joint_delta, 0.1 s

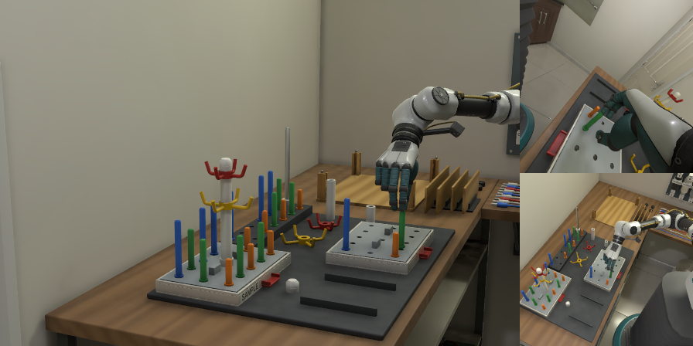R joints -9 61 122 94 -58 -45, 366 -258 129, 8 22 -97, 41 88 24, 32, tips 15 24 124, 24 72 125, 7 70 125, -10 40 66, -21 39 60. Torso joints 440. Base. Camera 678 1271 541, -1 -98 -22, -100 1 0

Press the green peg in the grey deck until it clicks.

R498493495491494496498t500500500i499497500m500500500r500500499l500500500 B500500500
